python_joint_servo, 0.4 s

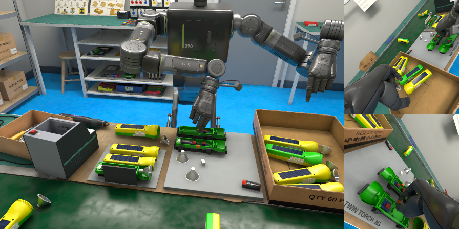R joints 85 5 -98 99 42 -101 92, 455 28 811, -1 -26 -97, 100 -5 1, 0, tips 15 36 124, 16 57 126, 7 44 71, -10 40 63, -21 39 58. L joints 22 60 15 116 76 -93 -4, 418 394 954, 0 0 -100, -91 42 0, 31, tips 15 -15 124, 15 -79 125, 6 -43 74, -10 -40 66, -22 -39 60. Torso joints 231. Camera 1252 2 1322, -86 -9 -50, -10 99 1
right.servo_j([1.485, 0.092, -1.710, 1.736, 0.742, -1.768, 1.605])
right.gripper.move(0.000)
right.move_thumb(0.015, 0.036, 0.124)
right.move_index(0.016, 0.057, 0.126)
right.move_middle(0.007, 0.044, 0.071)
right.move_ring(-0.010, 0.040, 0.063)
right.move_little(-0.021, 0.039, 0.058)
left.servo_j([0.377, 1.047, 0.269, 2.021, 1.322, -1.629, -0.068])
left.gripper.move(0.031)
left.move_thumb(0.015, -0.015, 0.124)
left.move_index(0.015, -0.079, 0.125)
left.move_middle(0.006, -0.043, 0.074)
left.move_ring(-0.010, -0.040, 0.066)
left.move_little(-0.022, -0.039, 0.060)
torso.move(0.231)

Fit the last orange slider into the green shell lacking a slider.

right.servo_j([1.468, 0.069, -1.711, 1.711, 0.728, -1.804, 1.657])
right.move_thumb(0.015, 0.039, 0.124)
right.move_index(0.016, 0.055, 0.125)
left.move_thumb(0.016, -0.014, 0.124)
left.move_middle(0.006, -0.043, 0.073)
left.move_little(-0.021, -0.039, 0.060)
